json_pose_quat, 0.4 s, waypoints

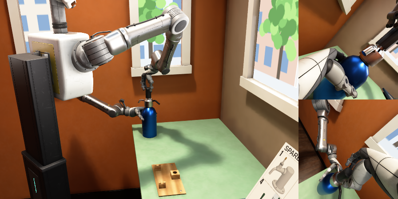R 584 -4 1077, 1 0 -100, 20 98 0, 44, tips 14 21 134, 26 81 135, 6 81 135, -11 44 71. L 589 -4 894, -8 -98 -17, -100 8 0, 89, tips 10 4 134, 24 -101 135, 6 -102 135, -11 -102 131. Base. Camera -555 -1196 1564, 66 68 -32, 71 -70 -3
{"right": {"position": [0.584, -0.004, 1.077], "rotation": [0.006, 0.102, 0.995, -0.001], "gripper": 0.044, "thumb": [0.014, 0.021, 0.134], "index": [0.026, 0.081, 0.135], "middle": [0.006, 0.081, 0.135], "ring": [-0.011, 0.044, 0.071]}, "left": {"position": [0.589, -0.004, 0.894], "rotation": [0.472, 0.520, -0.562, 0.437], "gripper": 0.089, "thumb": [0.010, 0.004, 0.134], "index": [0.024, -0.101, 0.135], "middle": [0.006, -0.102, 0.135], "ring": [-0.011, -0.102, 0.131]}, "base": [0.000, 0.000, 0.000]}

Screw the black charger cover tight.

{"right": {"position": [0.585, -0.004, 1.077], "rotation": [-0.001, -0.338, 0.941, 0.001], "index": [0.025, 0.082, 0.135], "middle": [0.006, 0.082, 0.135], "ring": [-0.011, 0.044, 0.072]}, "left": {"position": [0.588, -0.004, 0.892], "rotation": [0.473, 0.521, -0.561, 0.436], "gripper": 0.074, "thumb": [0.013, -0.029, 0.136], "index": [0.022, -0.078, 0.135], "middle": [0.006, -0.090, 0.135], "ring": [-0.011, -0.097, 0.132]}}
